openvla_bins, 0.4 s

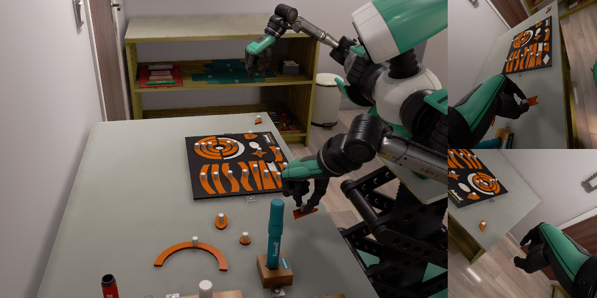R 116 -253 1361, 0 88 48, -92 19 -35, 15, tips 15 25 124, 15 68 125, 6 44 74, -9 40 65, -21 39 59. L 161 111 799, -1 88 48, 66 36 -66, 0, tips 15 -37 124, 16 -58 125, 7 -44 64, -10 -41 58, -22 -41 52. Base. Camera 550, 0 -88 -48

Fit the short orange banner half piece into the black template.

128 128 128 128 128 128 42 128 128 128 128 128 128 128 128 128 128 128 128 128 128 128 122 105 169 128 74 100 0 128 128 128 128 128 128 128 128 128 128 128 128 128 128 128 128 128 128
